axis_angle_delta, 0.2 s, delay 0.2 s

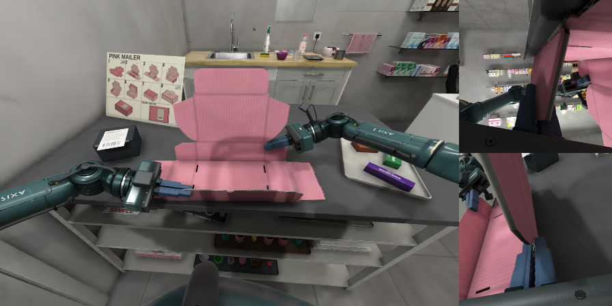R 528 -185 75, 9 93 -35, 98 -16 -15, 3. L 388 63 61, -7 -96 -28, 95 -15 26, 3. Camera 114 -11 395, 77 -10 -63, -12 -99 0

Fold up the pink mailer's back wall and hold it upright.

right position: -0.8 0.2 -0.9; rotation: -0.26 -0.96 0.04 8.2; gripper: 0.0
left position: 0.0 -0.1 0.0; rotation: 0.40 -0.91 -0.11 0.5; gripper: 0.0
